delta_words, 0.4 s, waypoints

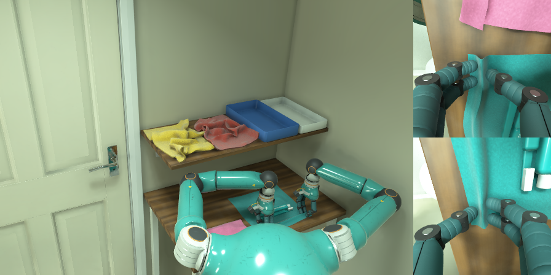R 475 1052 1355, -1 100 0, -46 -1 89, 10, tips 0 -14 145, 12 13 147, -12 14 146. L 270 1052 1250, 0 100 1, -46 -1 89, 10, tips 0 13 146, 12 -14 146, -12 -13 147. Base. Camera 1069, 2 46 89, 100 -4 0

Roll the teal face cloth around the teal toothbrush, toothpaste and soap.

R left 2 down 2 away 4 tipaway 0 close 10t500507500i500492500m500492500 L left 2 down 2 away 4 tipaway 0 close 10t500492500i500506500m500508500 B500500500
